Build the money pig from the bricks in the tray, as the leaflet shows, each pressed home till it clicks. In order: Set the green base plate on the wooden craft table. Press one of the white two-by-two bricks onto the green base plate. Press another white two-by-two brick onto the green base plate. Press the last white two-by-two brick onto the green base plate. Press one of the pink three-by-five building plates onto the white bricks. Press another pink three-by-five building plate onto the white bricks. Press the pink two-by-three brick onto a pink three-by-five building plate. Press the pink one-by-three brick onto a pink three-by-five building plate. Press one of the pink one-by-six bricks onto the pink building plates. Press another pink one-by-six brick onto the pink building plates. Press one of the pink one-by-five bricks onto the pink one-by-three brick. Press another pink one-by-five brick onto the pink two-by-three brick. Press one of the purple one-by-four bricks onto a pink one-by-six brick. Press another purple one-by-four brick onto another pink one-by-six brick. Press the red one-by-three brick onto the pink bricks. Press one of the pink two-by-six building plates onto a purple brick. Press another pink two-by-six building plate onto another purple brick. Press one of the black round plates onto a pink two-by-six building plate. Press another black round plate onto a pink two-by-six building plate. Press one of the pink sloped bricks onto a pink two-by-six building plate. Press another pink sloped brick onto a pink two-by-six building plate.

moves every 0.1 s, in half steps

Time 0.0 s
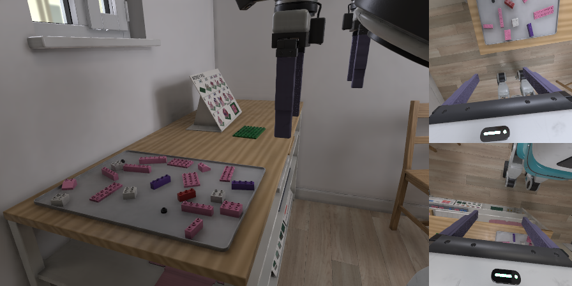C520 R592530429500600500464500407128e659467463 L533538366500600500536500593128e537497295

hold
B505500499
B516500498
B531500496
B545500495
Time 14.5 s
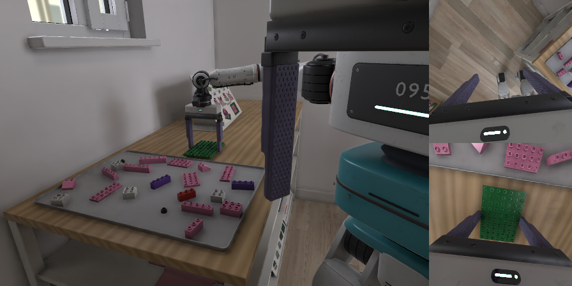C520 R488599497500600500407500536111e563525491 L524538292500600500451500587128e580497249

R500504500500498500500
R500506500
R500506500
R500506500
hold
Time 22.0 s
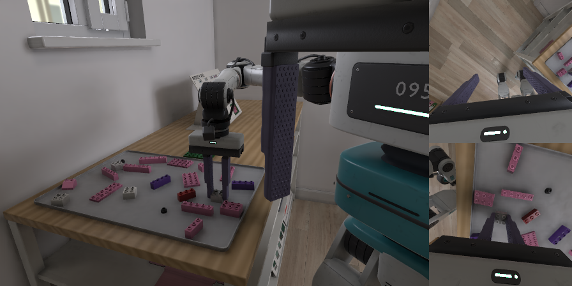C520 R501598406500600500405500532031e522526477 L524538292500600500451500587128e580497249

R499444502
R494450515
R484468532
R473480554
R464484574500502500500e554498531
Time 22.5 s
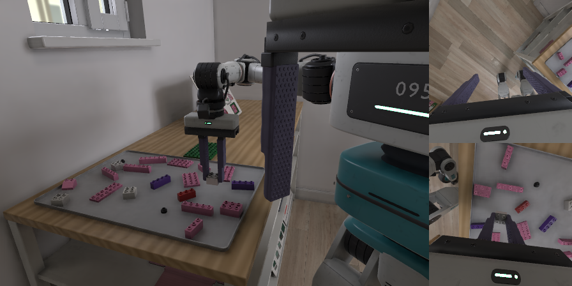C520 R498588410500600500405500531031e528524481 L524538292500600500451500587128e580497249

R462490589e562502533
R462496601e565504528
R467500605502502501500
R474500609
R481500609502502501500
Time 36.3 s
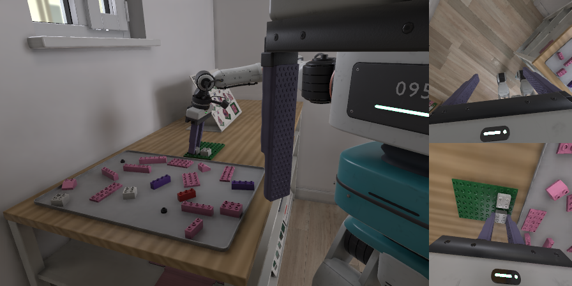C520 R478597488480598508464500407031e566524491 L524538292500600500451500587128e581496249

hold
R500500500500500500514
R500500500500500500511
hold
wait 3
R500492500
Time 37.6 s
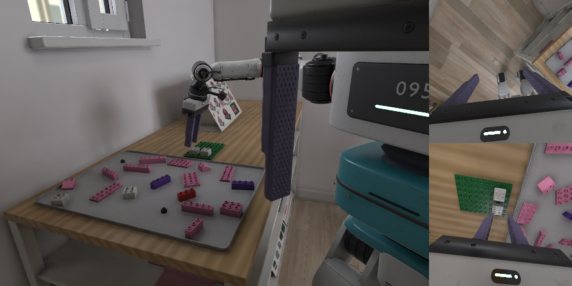C520 R475588485479597507466500406042e563523490 L524538292500600500451500587128e581496249

R438486439501492505500e440508495
R427492430501492505500e427502490
R423496425501492505500e418502485
R421500422501492505500e415506479
R421500422501492505500
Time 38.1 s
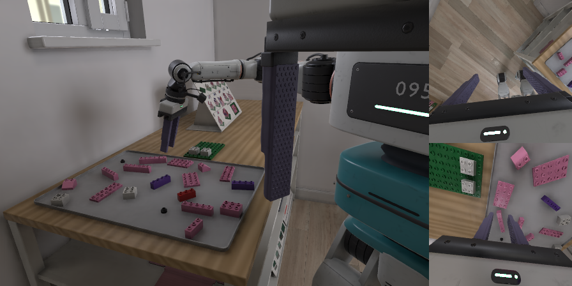C520 R457586468475597507473500404042e542524487 L524538292500600500452500587128e581496249

R422500423501492505500
R422498423501492505500
R421498422500494507500
R421500422500492507500
R420500423501492505500
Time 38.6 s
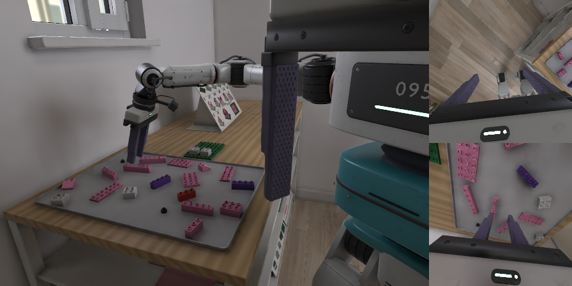C520 R433586444470595506480500402042e519526476 L524538292500600500451500587128e581496249

R421498422501492505500
R421498422500492507500e434500434
R422500423500492507500e439498430
R421500424500492507500e441498422
R423500425500492507500
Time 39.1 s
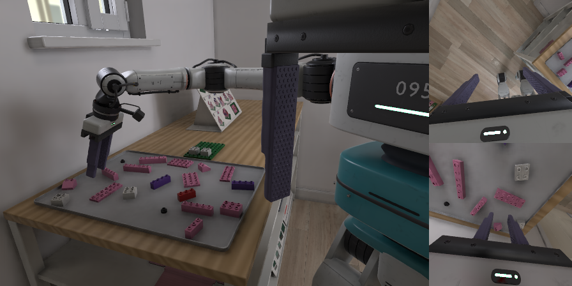C520 R411586423465594504488500401042e500526456 L524538292500600500451500587128e581496249

R429502431500492507500
R437508441500492507500
R451514453500494507500
R462516466500494507500
R474516480
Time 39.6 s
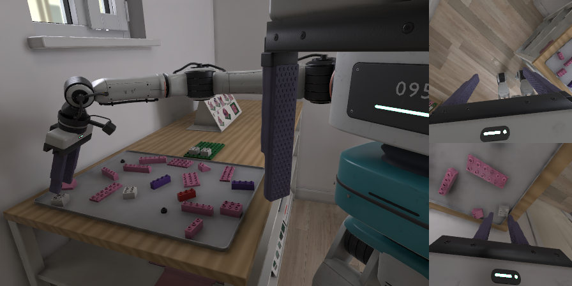C520 R395589407461592502494500400042e491528436 L524538292500600500451500587128e581496249

R487512490501498503500
R495506497
R498502499
hold
hold
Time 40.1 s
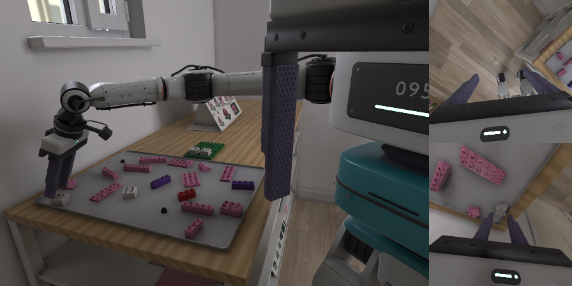C520 R393591406460591502495500400042e490529433 L524538292500600500451500587128e581496249

R499510502
R499518502
R500522500
R503520499
R502516501
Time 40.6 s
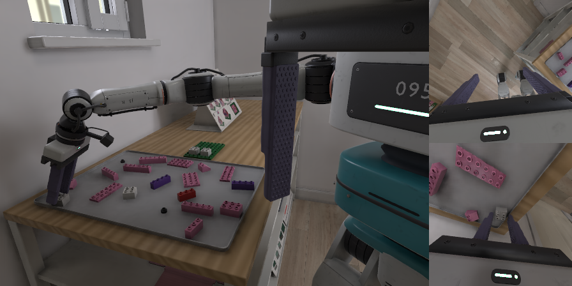C520 R394596406460591502495500400042e490530433 L524538292500600500451500587128e581496249

R499508502
hold
hold
hold
R500500500500500500460
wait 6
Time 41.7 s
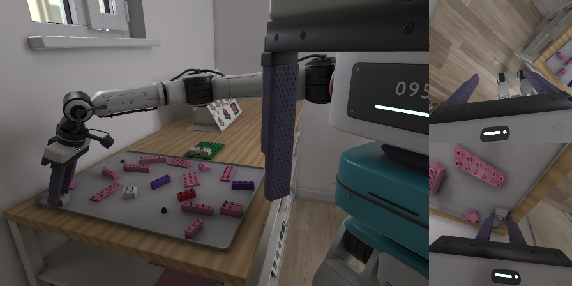C520 R393596406460591502495500400036e490531433 L524538292500600500451500587128e581496249

hold
hold
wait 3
R500486500
R502472501
R511468513500510500500
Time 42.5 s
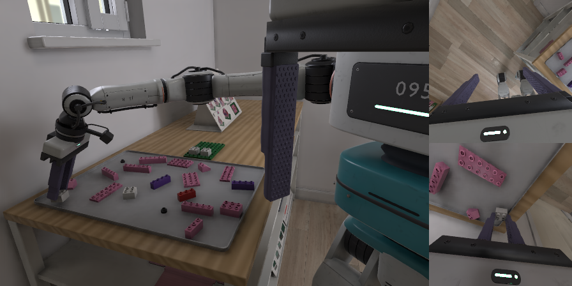C520 R394592407459591502494500400031e490530434 L524538292500600500451500587128e581496249

R525472528500522500500
R539474548500532500500
R553476563500538500500
R565480575500540500500
R570484582499542497500
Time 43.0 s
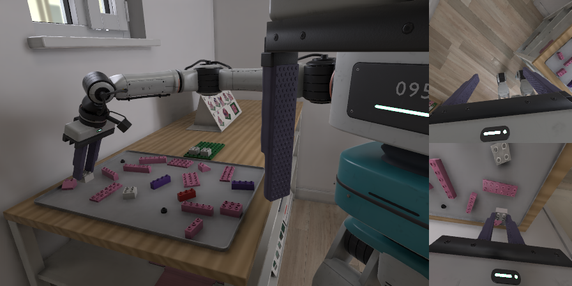C520 R408586423461591516462500408031e497526450 L524538292500600500451500587128e581496249

R574490587499542497500
R577494586499542497500
R577498586499542497500
R577500586501542498500
R577500586501542498500
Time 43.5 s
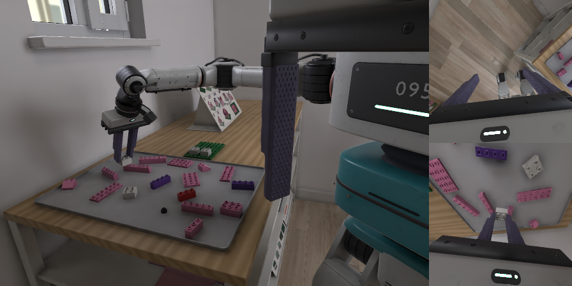C520 R429584446471591529429499430031e510526467 L524538292500600500451500587128e581496249

R577500586499542497500
R579500587499542497500
R579500587501542498500
R578500585501542498500
R576500584498542499500
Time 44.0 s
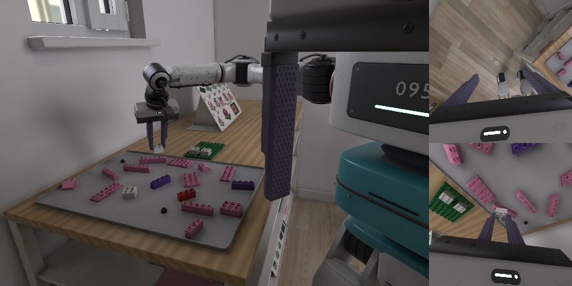C520 R451584470485591538407499463031e525525480 L524538292500600500451500587128e581496249

R576500584498542499500
R579500583501540498500e559502530
R579500583501540498500e557504526
R576500581501542498500e557502521
R571506573501542498500e548500516
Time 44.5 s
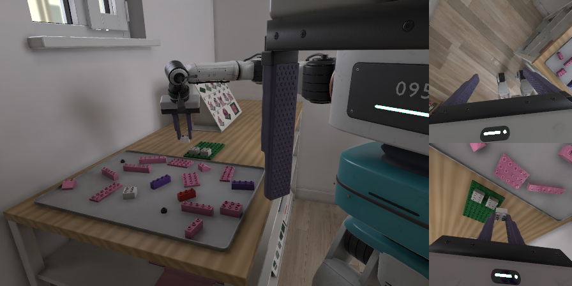C520 R473584492501591540400500503031e542525487 L524538292500600500452500587128e581496249

R564512565500542500500
R552514553500538500500
R542514543501534498500
R528514528501526498500
R517514514500518500500
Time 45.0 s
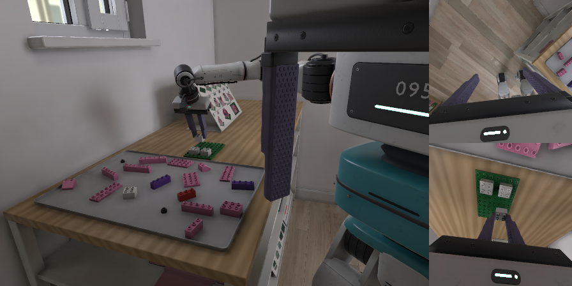C520 R484588504514591538406500533031e550524489 L524538292500600500451500587128e581496249

R508510507
hold
hold
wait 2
R500510500500502500500
R500518500
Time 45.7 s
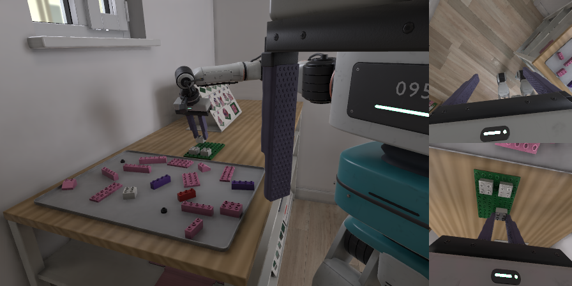C520 R485590504514592538407500536031e550524489 L524538292500600500451500587128e581496249

R497522501
R500520500
R500514500
R500510500
R500518500e497506501
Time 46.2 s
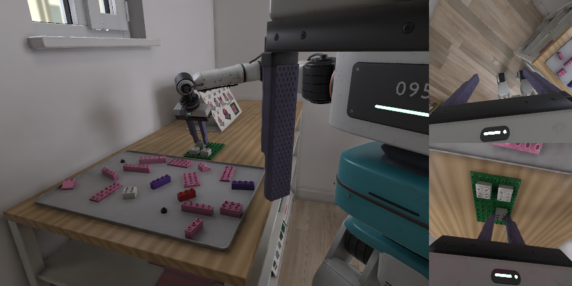C520 R485594504515591538407500536031e549524489 L524538292500600500451500587128e581496249

R500526500e497508501
R500524500
R500518500
R500512500
R500504500
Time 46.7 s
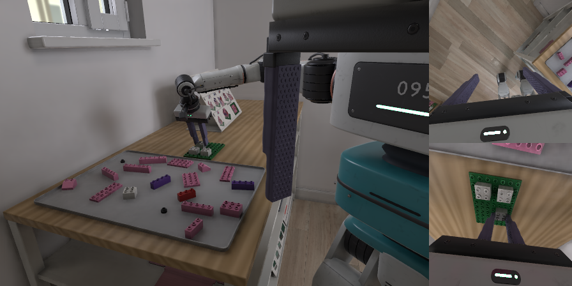C520 R485596504514591538407499536031e549525489 L524538291500600500452500587128e581496249

hold
R500502500
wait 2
R500502500498500499515
R500502500498500499511
hold
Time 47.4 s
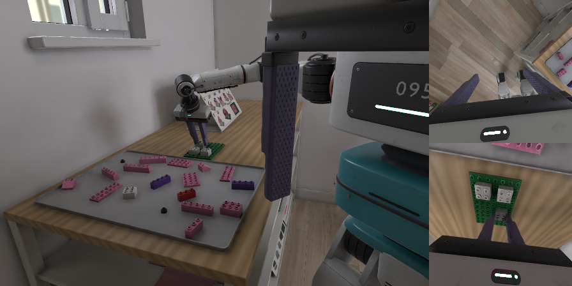C520 R485596504515591538407500536031e549525489 L524538292500600500451500587128e581496249

hold
hold
R500500500
R500490500
R500470500
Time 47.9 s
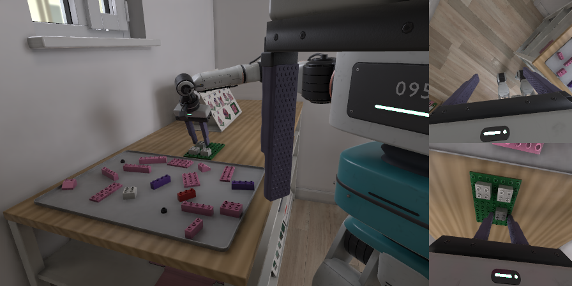C520 R485594504515592537407500536042e549525489 L524538292500600500451500587128e581496249

R496462491499504502500
R490468478496512502500
R480476458495518501500
R473482438492524502500
R466488420491528504500
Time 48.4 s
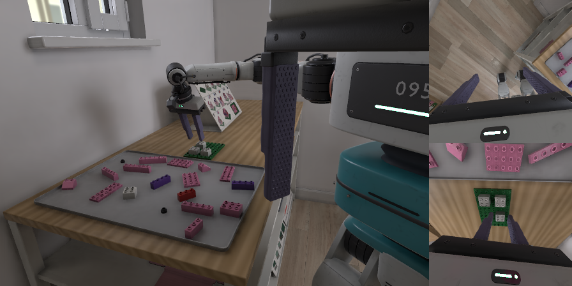C520 R480587493518594530414500550042e543525488 L524538292500600500451500587128e581496249

R460494410492528507500
R456498405492528507500
R455500402492528507500
R455502402492528507500
R455502402491528508500
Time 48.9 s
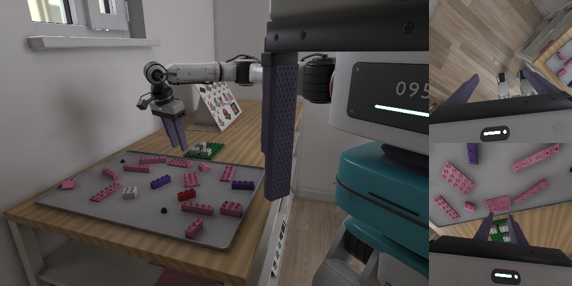C520 R467586467518597517430500572042e527525481 L524538292500600500451500587128e581496249

R454500404492528509500
R452500403492528509500
R452502403492528509500
R452502403494528510500e455494462 Le500500500
R454500404494528510500
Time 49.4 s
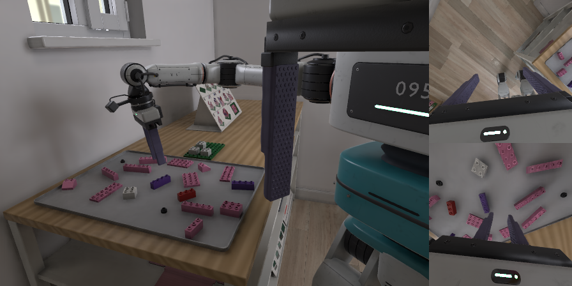C520 R454587440513599507453500588042e513525471 L524538292500600500451500587128e581496249

R451500405494526510500
R455506409496526511500
R459508419496528511500
R464510431496528511500
R470514443496526511500
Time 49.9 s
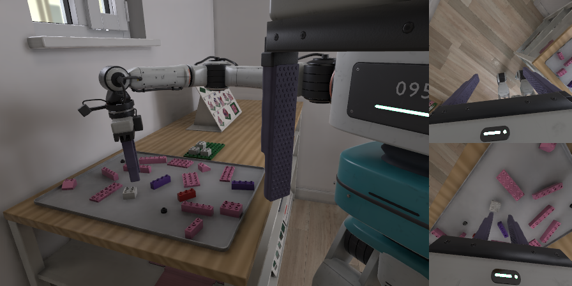C520 R442588417504600501477500597042e503525459 L524538292500600500451500587128e581496249

R477516459497520510500
R486516476499514506500
R493512489500508504500
R498506496
hold
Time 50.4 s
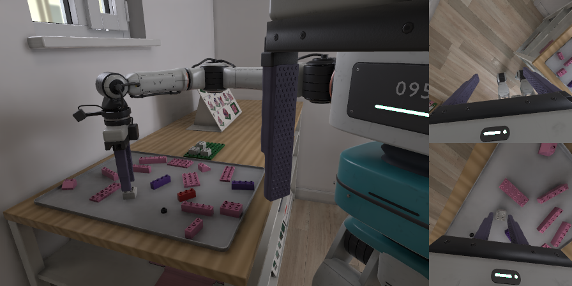C520 R440591413500600500487500599042e501526456 L524538292500600500451500587128e581496249

hold
hold
R500512500500504500500
R502524501500508500500
R501528503
R499524502
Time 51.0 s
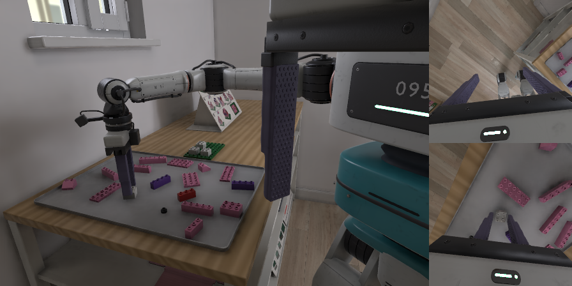C520 R440595413500600500490500599042e501527457 L524538292500600500451500587128e581496249

R500518500
R501510498
R500504500
hold
R500500500
hold
R500500500500500500460
hold
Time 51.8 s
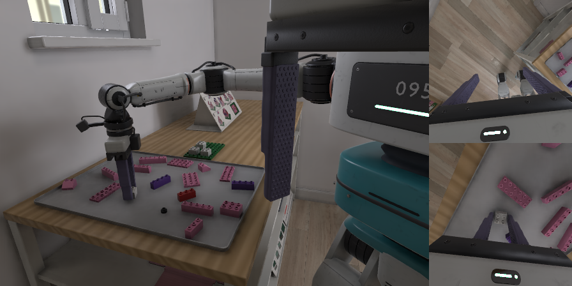C520 R440598413500600500490500599042e501528457 L524538292500600500451500587128e581496249

hold
hold
hold
hold
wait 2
R507482508500504500500
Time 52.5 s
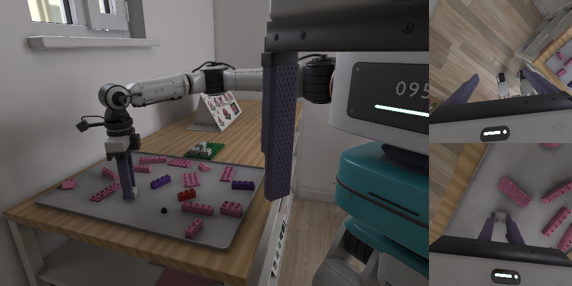C520 R440598413500600500490500600031e501528457 L524538292500600500451500587128e581496249

R513462521500508500500
R524452539500510500500
R534454552500510500500
R546468573500512500500
R556486588499512497500
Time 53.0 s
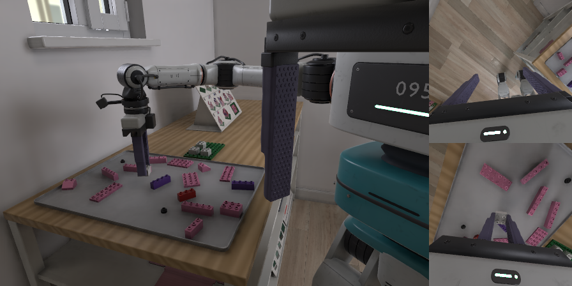C520 R449587428499600500501500600031e510525468 L524538292500600500451500587128e581496249

R560496592499512497500
R560500592501512498500
R561500593501512498500
R560500595501512498500e580502546
R559498594501512498500e581506540
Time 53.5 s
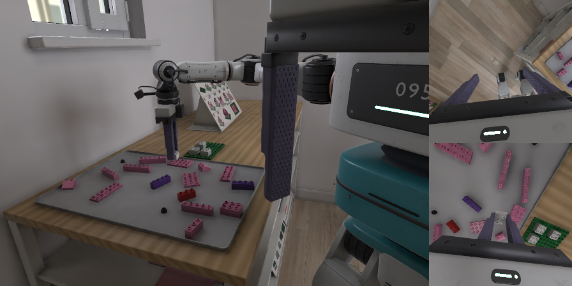C520 R465587451499600500511500599031e533525484 L524538292500600500451500587128e581497249

R560498592501512498500e580504533
R560500592501514498500e579502527
R559500594500514500500e580504518
R559500594500512500500e578506513
R558500591501512498500e568502510
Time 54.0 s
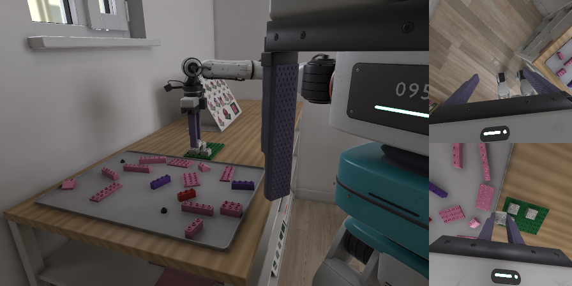C520 R481587477499600500523500597031e556526490 L524538292500600500452500587128e581496249

R555506585501512498500e560502505
R548510576501512498500e547504502
R538512562501512498500
R529512549500510500500
R520514533502508501500
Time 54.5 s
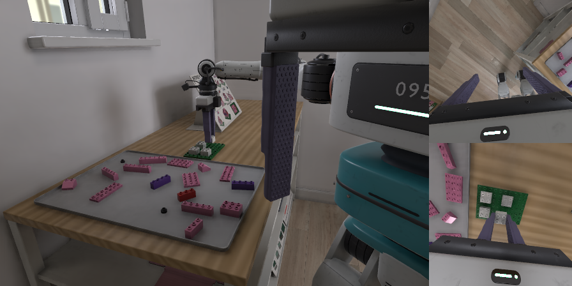C520 R494590497500600500535500594031e569527490 L524538292500600500451500587128e581496249

R514514520
R506508510501502498500
hold
hold
hold
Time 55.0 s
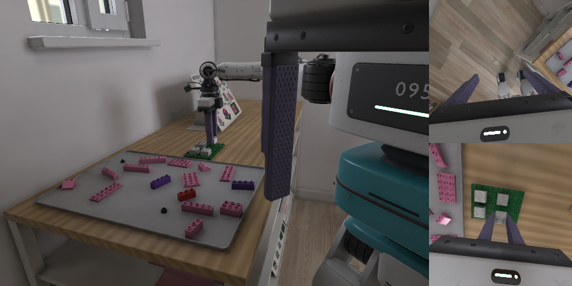C520 R496591499501600500536499593031e570527490 L524538292500600500451500587128e581496249

R499510497
R499520497
R500522500
R500518500
R500512500
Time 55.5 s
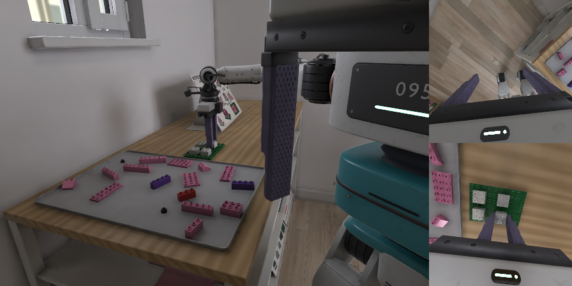C520 R496596499501600500536499593031e570527490 L524538292500600500451500587128e581496249

R500510500
R500518500e503510499
R500526500e503512499
R500524500500500500500
R500520500
